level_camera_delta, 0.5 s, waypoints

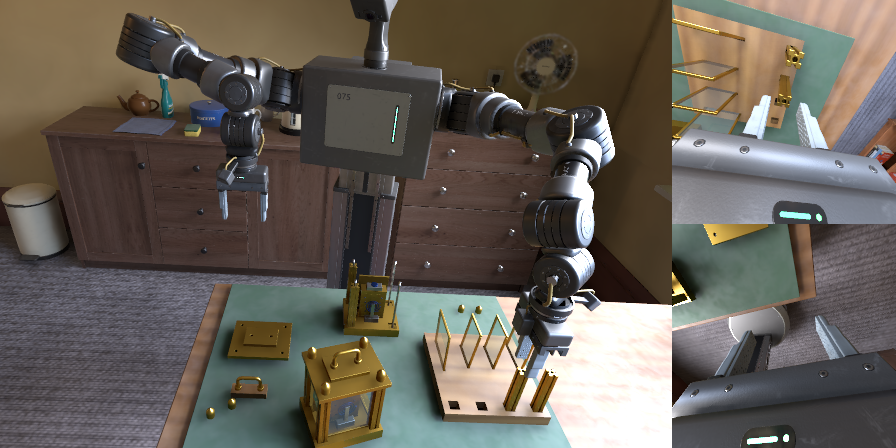R -183 527 934, 0 100 0, -100 0 0, 80. L 394 602 583, 0 100 0, 1 0 -100, 36. Base. Camera 765, 3 50 87, 100 -7 0

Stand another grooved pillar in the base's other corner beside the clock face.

R500500500 L501569500500500500500 B500500500
